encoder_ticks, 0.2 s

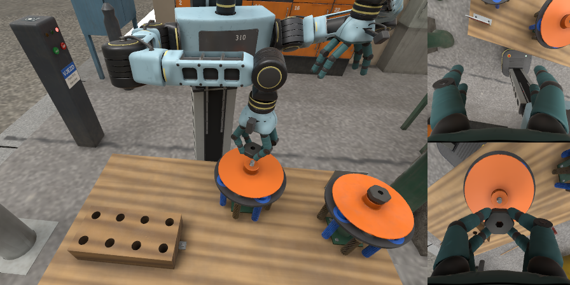R joints 100 17 -90 88 -80 94 -154, 461 -8 1024, 0 0 -100, 70 72 0, 23, tips 19 -18 130, 19 21 131, -19 21 131, -19 -19 131. L joints 129 71 -89 121 -58 114 -33, 329 274 1162, 0 0 -100, 0 -100 0, 112, tips 19 66 131, 19 -66 131, -19 -66 131, -19 66 131. Torso joints 685. Base. Camera 845 -198 1441, -70 15 -69, 19 98 2
3188,2241,1030,3052,1133,3113,295,23,19,-18,130,19,21,131,-19,21,131,-19,-19,131,3512,2860,1034,3430,1389,3348,1676,112,19,66,131,19,-66,131,-19,-66,131,-19,66,131,685,0,0,2048

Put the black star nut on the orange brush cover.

3179,2240,1026,3055,1122,3101,282,8,18,0,123,19,-10,116,-19,-11,116,-19,11,115,3512,2860,1034,3430,1390,3347,1676,112,19,66,131,19,-66,131,-19,-66,131,-19,66,131,685,0,0,2048
